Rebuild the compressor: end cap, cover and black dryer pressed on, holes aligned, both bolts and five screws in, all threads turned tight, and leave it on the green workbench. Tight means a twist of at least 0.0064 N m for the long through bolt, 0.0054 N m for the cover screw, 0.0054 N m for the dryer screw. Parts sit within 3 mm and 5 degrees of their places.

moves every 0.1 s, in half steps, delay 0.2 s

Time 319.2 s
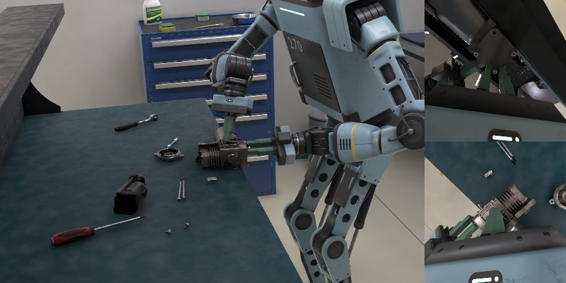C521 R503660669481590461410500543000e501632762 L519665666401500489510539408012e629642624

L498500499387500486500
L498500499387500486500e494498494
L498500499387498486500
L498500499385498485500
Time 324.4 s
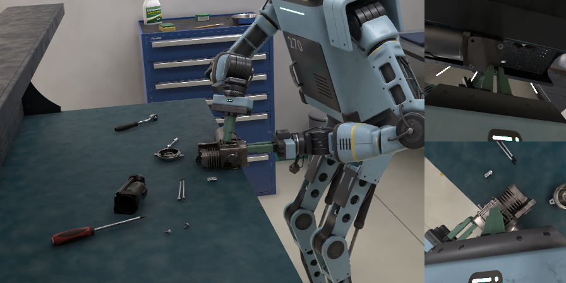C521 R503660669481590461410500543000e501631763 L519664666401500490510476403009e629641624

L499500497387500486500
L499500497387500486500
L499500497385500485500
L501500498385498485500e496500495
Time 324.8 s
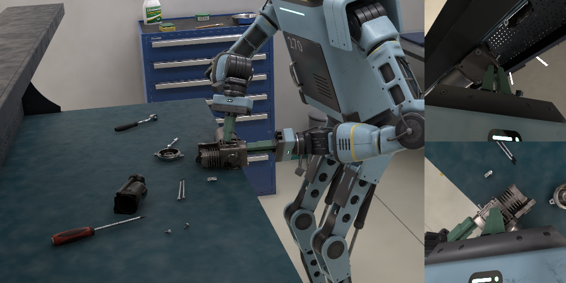C521 R503660669481590461410500543000e501631762 L519664666401500490504410456009e628641623

L501500498387500486500
L501500498387500486500
L501500498385500485500
L501500498385500485500
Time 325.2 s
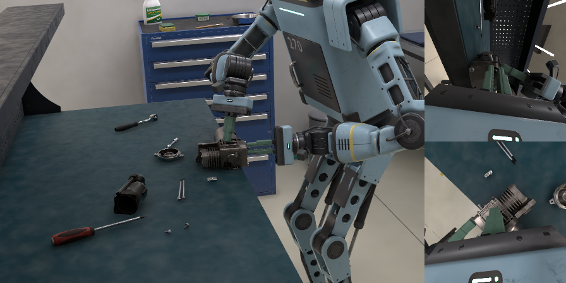C521 R503660669481590461410500543000e501632762 L519664666401500490495409541009e628641622

L501500498387500486500
L501500498386500488500e493498496
L501500498387500486500
L501500498387500486500
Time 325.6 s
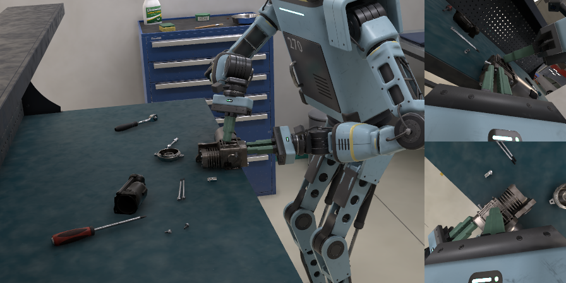C521 R503660669481590461410500543000e501632762 L519664666401500489490462592009e628641622

L501500498387500486500
L501500498385500485500
L501500498385500485500e494498494
L501500498402500488510
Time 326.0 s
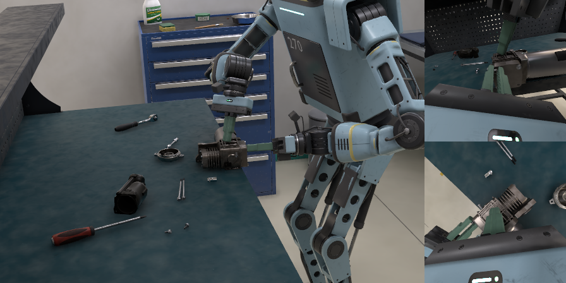C521 R503660669481590461410500543000e501631762 L519664666401501489492556582009e627641622

L501500498482500499509
L501500498568500510500
L498502499607500515500
L498502499613500514500e500500500
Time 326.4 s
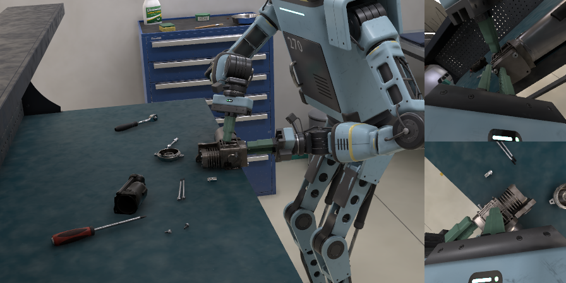C521 R503660669481590461410500543000e501632762 L519664666401500489492568573018e627641621

L498502499613500514500
L498502499615500515500
L498502499615500515500
L501502498615500515500e501500498
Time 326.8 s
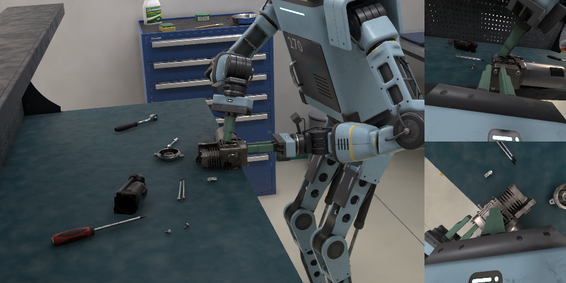C521 R503660669481590461410500543000e501631762 L519664666401500489489499599018e627641622

L499500497615500515500
L498500499613500514500
L498502499613500514500
L498502499615500515500
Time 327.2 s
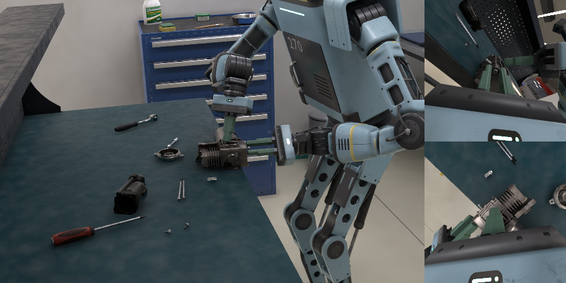C521 R503660669481590461410500543000e501632762 L519664666401500489494416555018e628641622

L499502497615500515500e498498499
L499500497615500515500
L498500499613500514500
L500502500613500514500
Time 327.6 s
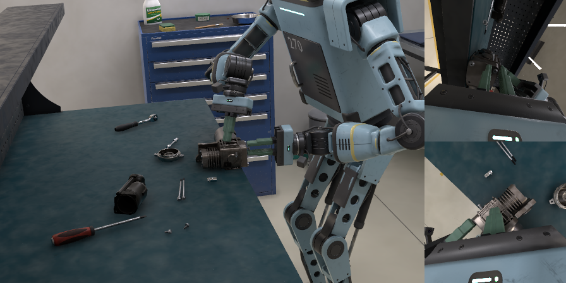C521 R503660669481590461410500543000e501632762 L519664666401500489502402482018e628642623

L499502497615500515500e500500500
L498502499615500515500
L498500499614500517500
L498500499615500515500
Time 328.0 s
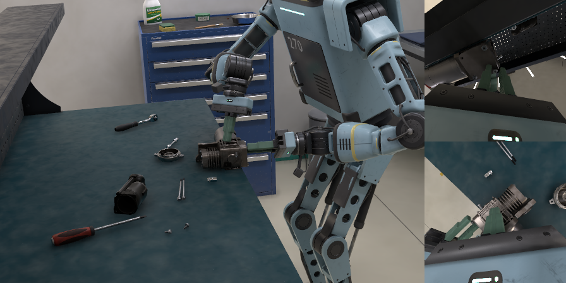C521 R503660669481590461410500543000e501631762 L519664666401500489510461409018e629642624

L498502499613500514500e499498497
L499502497606500514500
L499500497567500509500
hold
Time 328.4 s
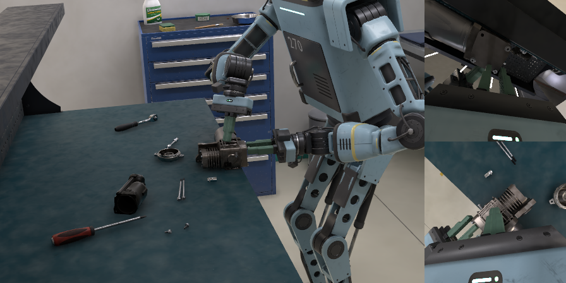C521 R503660669481590461410500543000e501631763 L519664666401500489510543410018e629642624

hold
L498502499
L498502499492500498482
L498502499453500493500
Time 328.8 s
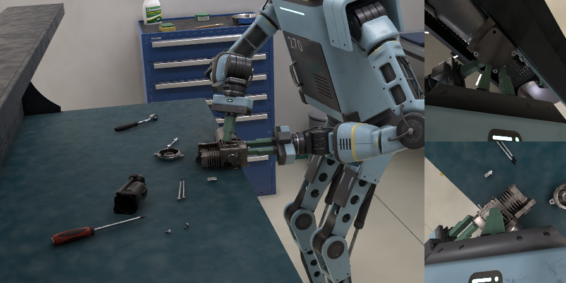C521 R503660669481590461410500543000e501631763 L519664666401500489509552415018e629642624

L498502499411502489500
L498502499392502486500
L498502499387500486500e495500492
L498502499385500485500
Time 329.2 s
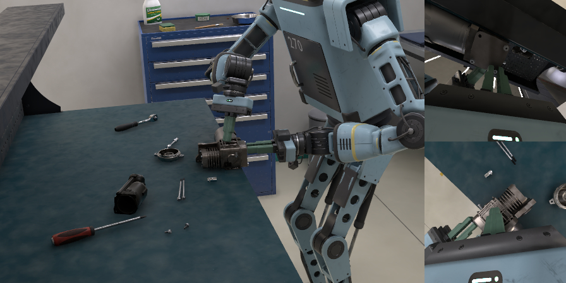C521 R503660669481590461410500543000e501631763 L519664666401500490510509401008e629642624

L498502499386500483500
L498502499388500484500
L499502497387500486500
L499502497385500485500e494496494
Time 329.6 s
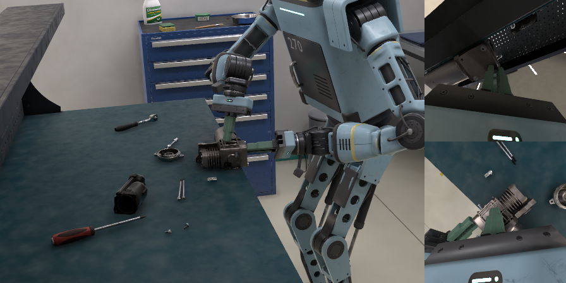C521 R503660669481590461410500543000e501632762 L519664666401500490507429430008e629642623

L499500497385500485500
L499500497385500485500
L498500499387500486500
L499500497387500486500e496500495
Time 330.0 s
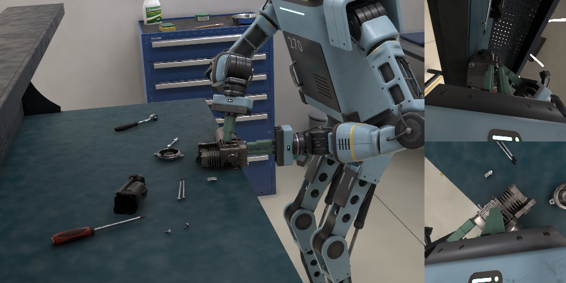C521 R503660669481590461410500543000e501631763 L519664666400500490498402520008e628641623

L499500497387500486500
L499500497387498486500
L499500497385498485500e495498497
L499500497385500485500
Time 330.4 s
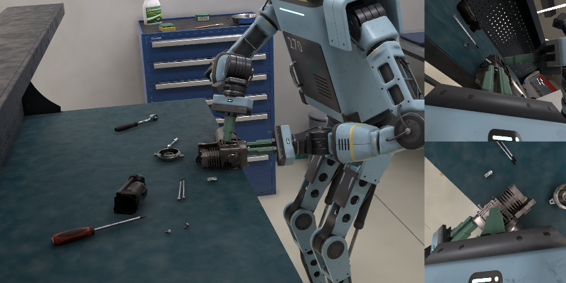C521 R503660669481590461410500543000e501632762 L519664666401500490491452587008e628641622

L498500499387500486500
L500500500386500488500
R500524500 L500500500385500485500
L500500500385500485500e495498492
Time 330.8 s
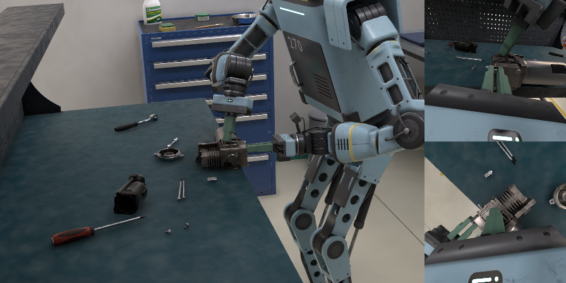C521 R503660669481590461410500543000e501631763 L519665666401500489490536593008e627641622

R500522500 L500500500402500488510
L500500500482502499509
L500502500569502509500
L499502497607500512500
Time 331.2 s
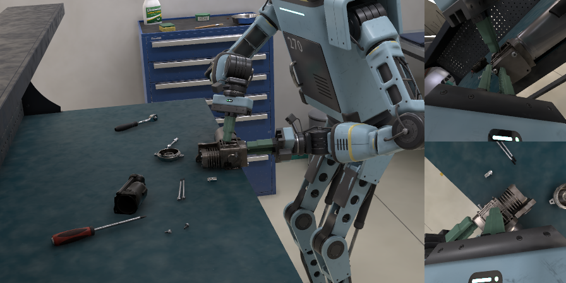C521 R503660669481590461410500543000e501632762 L519664666401500489494584554018e626641621

L498502496613500514500e501502503
L498500499615500515500
L498502499615500515500
L498502499615500515500e501500503
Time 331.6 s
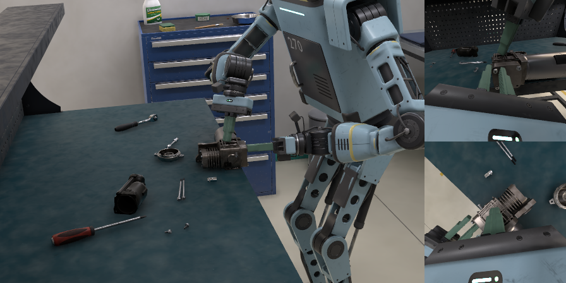C521 R503660669481590461410500543000e501632762 L519664666401500490490510599017e627641621

L501502498613500514500
L499500497613500514500
L498502499616500513500
L498500499616500513500e500502500
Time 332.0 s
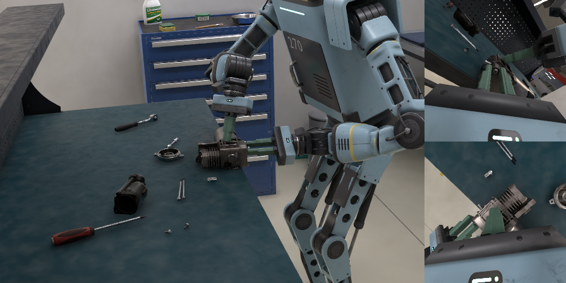C521 R503660669481590461410500543000e501631763 L519665666401500490493430571017e628641622

L498500499613500514500
L499500497613500514500
L499502497615500515500
L500502500615500515500e499500502
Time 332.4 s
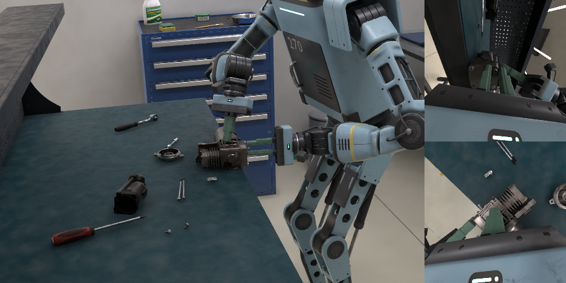C521 R503660669481590461410500543000e501632762 L519664666401500490501400492017e628641623

L498502499613500514500
L499502497613500514500
L501502498616500513500
L498500499615500515500e500500500
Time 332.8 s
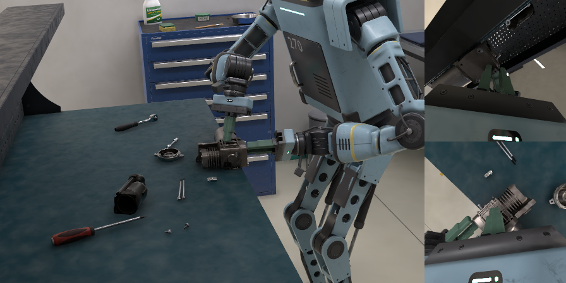C521 R503660669481590461410500543000e501631762 L519664666401500490509442419017e629642624

L498500499613500514500
L498502499613500514500
L498502499607500512500
L498500499567500509500
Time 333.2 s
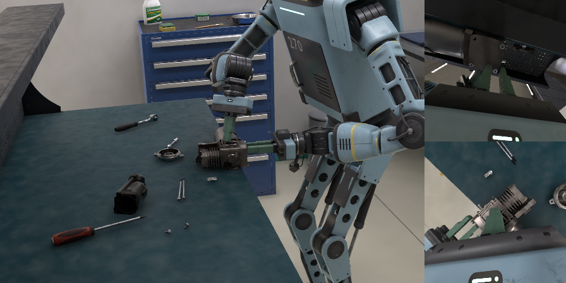C521 R503660669481590461410500543000e501631763 L519664666401500489510525404017e629642624

L499500497
L499502497503500499500
hold
hold
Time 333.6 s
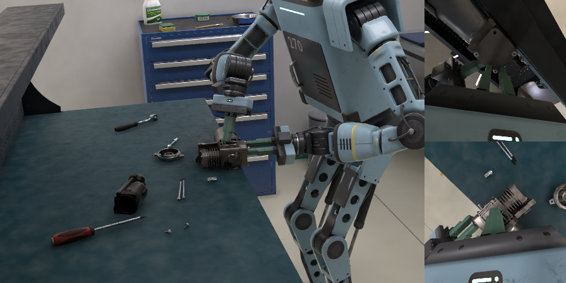C521 R503660669481590461410500543000e501631763 L519664666401500489509552415017e630642625

L499502497452500495482
L499502497404500489500e494498494
L499502497387500486500
L499502497385500485500
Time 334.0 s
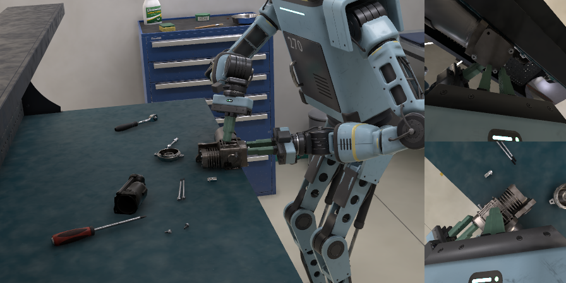C521 R503660669481590461410500543000e501631763 L519664666401500490510519402009e629642624

L499502497385498485500
L499502497387498486500e496500495
L499502497388500484500
L499502497386500483500
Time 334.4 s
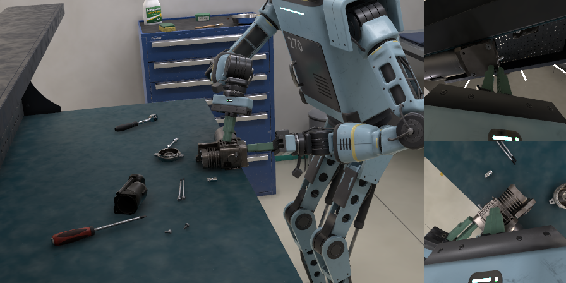C521 R503660669481590461410500543000e501631763 L519664666401499489509437423008e629642624

L499502497385498485500
L499502497387498486500
L499502497387500486500e496498495
L499502497385500485500
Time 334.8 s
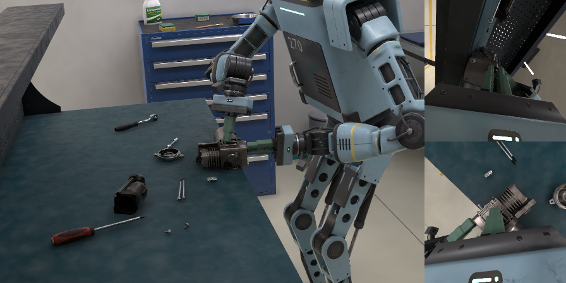C521 R503660669481590461410500543000e501631762 L519664666401500489501400498008e629642623

L499502497385498485500
L499502497387498486500e495500497
L499502497388498484500
L499502497388500484500
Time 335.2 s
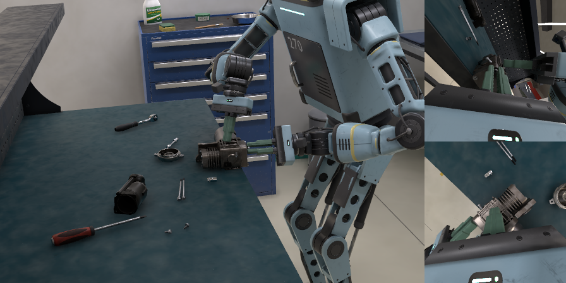C521 R503660669481590461410500543000e501631762 L519664666401499490492435575008e628641623

L499502497385500485500
L499502497385500485500
L499502497387498486500e496500495
L499502497387498486500
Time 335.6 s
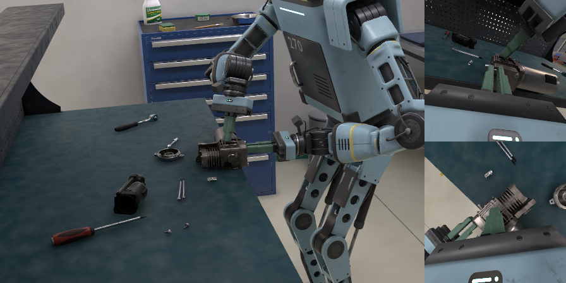C521 R503660669481590461410500543000e501631762 L519664666401500490490516598008e628641622

L499502497385500485500
L499502497402500485510
L499502497483498497509
L499502497569500509500e498500499
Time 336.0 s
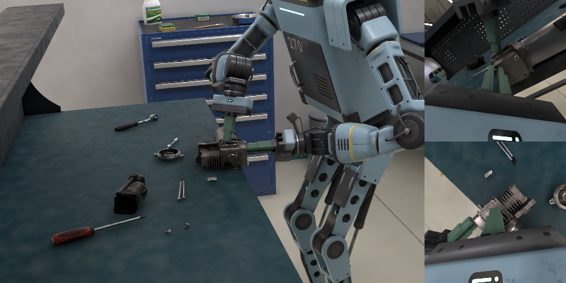C521 R503660669481590461410500543000e501632762 L519664666401500490494583555008e627641621

L500500500606500514500
R500524500 L498500499613500514500
L498500499615500515500
R500522500 L498500499615500515500e500500500
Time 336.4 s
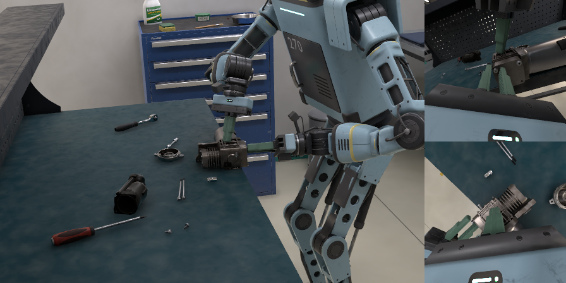C521 R503660669481590461410500543000e501632762 L519665666401500489490541590017e627641622

L499502497615500515500
L499500497615500515500
L498502499613500514500
L498500499613500514500e500500500
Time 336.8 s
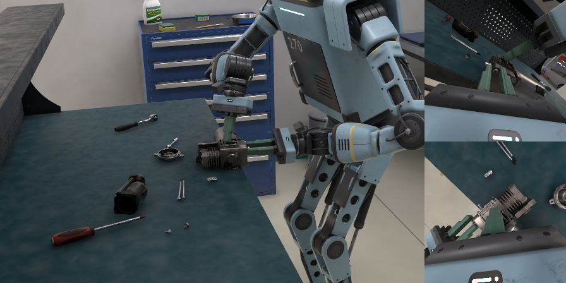C521 R503660669481590461410500543000e501632762 L519665666401500489490456589017e628641622

L498502499615500515500
L498502499615500515500
L501502498615500515500e502500501
L501500498615500515500
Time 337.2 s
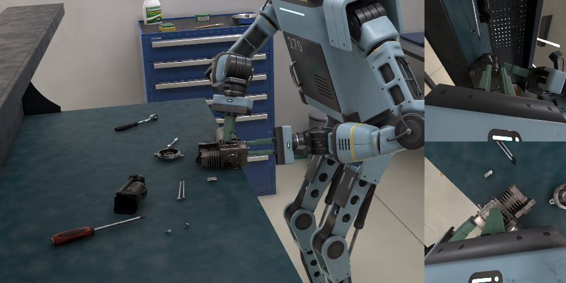C521 R503660669481590461410500543000e501632762 L519665666401500489499401514017e628642623

L498500499613500514500
L498502499613502514500
L498502499615500515500e498498499
L499502497615500515500
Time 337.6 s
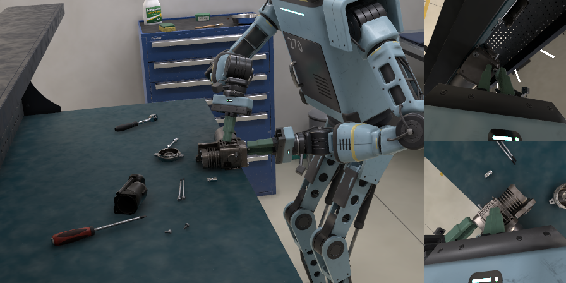C521 R503660669481590461410500543000e501632762 L519664666401500489506419442017e629642624

L499502497613500514500
L498502499613500514500
L498500499615500515500e500502500
L498500499606500514500
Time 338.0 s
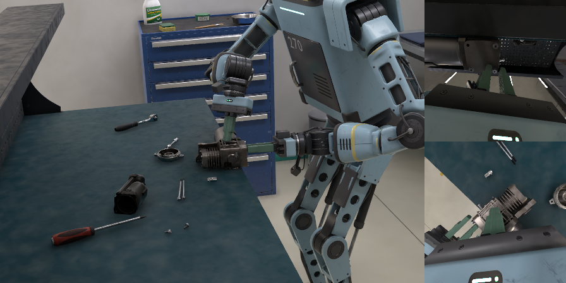C521 R503660669481590461410500543000e501631763 L519665666401500489511503401017e629642624

L498500499567500509500
hold
hold
L499502497
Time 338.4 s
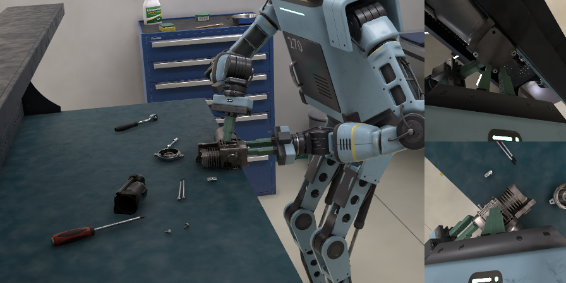C521 R503660669481590461410500543000e501632762 L519664666401500489509552415017e629642624

L499502497492502498482
L498502499453502493500
L498502499409500488500
L499502497390500485500
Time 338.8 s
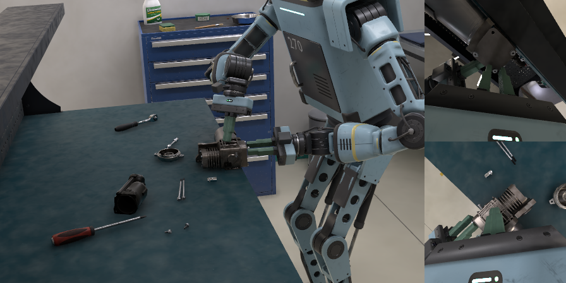C521 R503660669481590461410500543000e501631762 L519664666401500490509538408009e630642624

L499502497387500486500e494498494
L499502497387500486500
L499502497385498485500
L499502497385498485500
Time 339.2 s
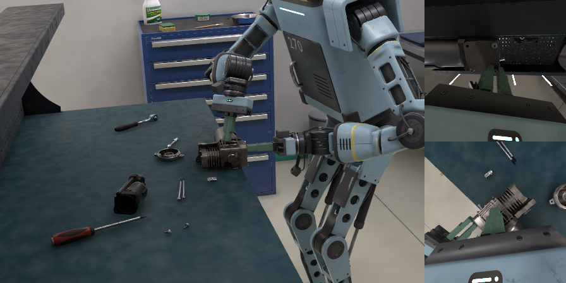C521 R503660669481590461410500543000e501631762 L519664666400500490509466407008e629641624

L499502497387500486500e494498494
L499502497387500486500
L499502497385500485500
L499502497385498485500
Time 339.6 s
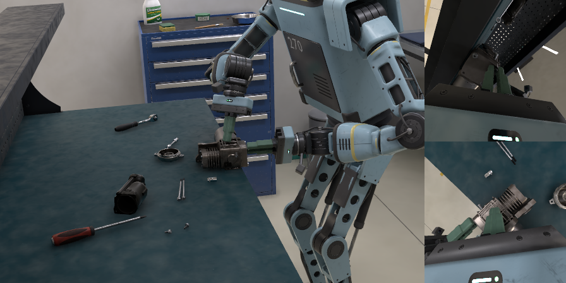C521 R503660669481590461410500543000e501632762 L519664666400500490502403477008e628641623

L499502497387498486500
L499502497387500486500e494498494
L499502497385500485500
L499500497385500485500
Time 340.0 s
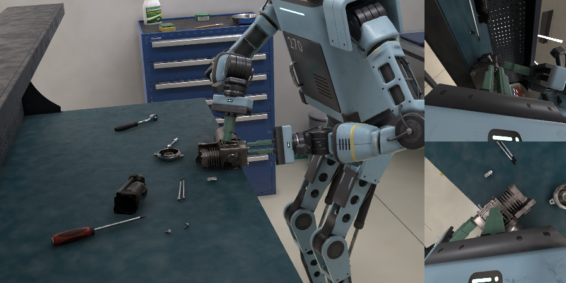C521 R503660669481590461410500543000e501632762 L519665666401500490494420559008e628641623

L499500497387500486500
L499500497387500486500e494498494
L499500497387500486500
L499500497387500486500
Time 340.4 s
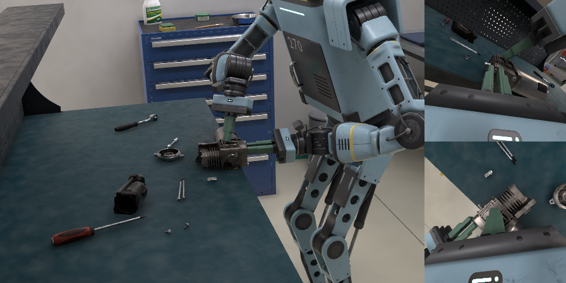C521 R503660669481590461410500543000e501632762 L519665666401500490490494599008e627641622

L499500497387500486500
L499500497385500485500
L499500497402500488510
L498500499482500499509e496498495
